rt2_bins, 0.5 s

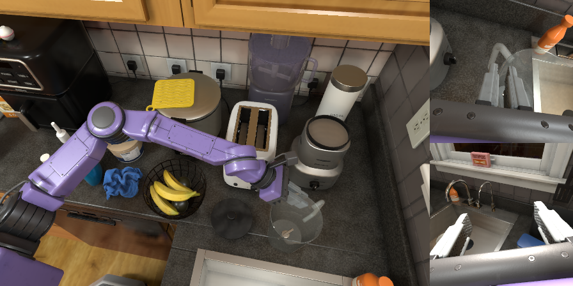R 501 -377 396, 87 44 -20, 48 -86 16, 94. L 712 433 155, 80 -7 -60, -3 -100 8, 14. Camera 568 117 815, -14 56 -81, 98 19 -4

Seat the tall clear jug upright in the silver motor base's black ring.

0 128 128 128 128 128 128 0 127 127 132 128 128 183 255
